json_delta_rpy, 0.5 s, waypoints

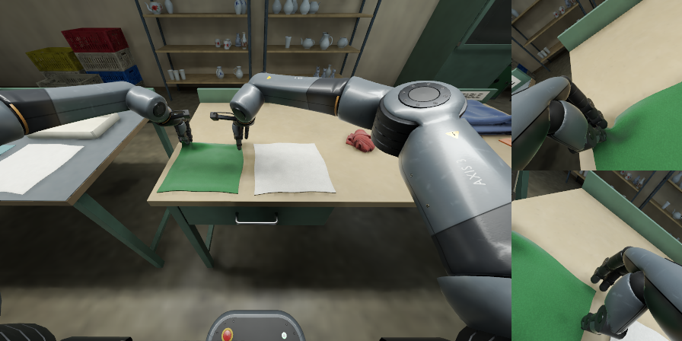R 682 68 849, 0 9 -100, 100 8 0, 49, tips 14 13 123, 27 80 126, 6 78 127, -15 78 122. L 697 269 845, 2 -8 -100, -100 -8 -1, 0, tips 15 -36 123, 24 -50 125, 6 -51 125, -13 -48 121. Base. Head 0 45. Camera 132 0 1238, 71 0 -71, 0 -100 0

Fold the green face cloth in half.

{"right": {"position": {"x": 19.8, "y": -0.7, "z": -19.9}, "rotation": {"roll": 0.0, "pitch": 0.2, "yaw": -0.1}, "grip": 0.59, "thumb": {"thumb_x": 2.0, "thumb_y": -2.5, "thumb_z": -0.2}, "index": {"index_x": 0.3, "index_y": 2.7, "index_z": -1.6}, "middle": {"middle_x": 0.0, "middle_y": 5.5, "middle_z": -1.7}, "ring": {"ring_x": -0.9, "ring_y": 4.6, "ring_z": -1.0}}, "left": {"position": {"x": 17.7, "y": -2.8, "z": -21.8}, "rotation": {"roll": -0.1, "pitch": 0.4, "yaw": 0.0}, "thumb": {"thumb_x": 6.8, "thumb_y": -35.9, "thumb_z": -17.8}, "index": {"index_x": -1.9, "index_y": 22.3, "index_z": -11.8}, "middle": {"middle_x": 0.0, "middle_y": 11.2, "middle_z": -6.1}, "ring": {"ring_x": 0.0, "ring_y": -0.2, "ring_z": -0.1}}, "base": {"forward": 0.2, "left": 0.0, "turn_left": 0.0}}
